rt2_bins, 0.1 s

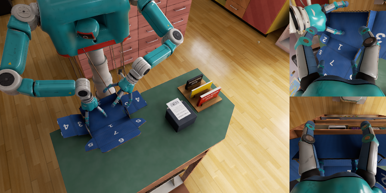R 395 -145 11, 4 1 -100, 65 76 3, 126, tips 0 -73 123, 73 0 123, 0 71 124, -74 0 123. L 439 -15 125, 5 -68 -73, -77 45 -46, 123, tips 0 68 123, 67 0 123, 0 -68 123, -68 0 123. Base. Camera 1003 -132 918, -53 26 -81, 43 90 1

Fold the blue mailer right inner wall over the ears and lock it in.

0 128 128 128 128 128 128 21 128 128 128 128 128 128 128 128 128 128 128 128 133 130 134 114 129 128 7 128 128 128 128 128 128 128 128 128 128 128 128 128 128 128
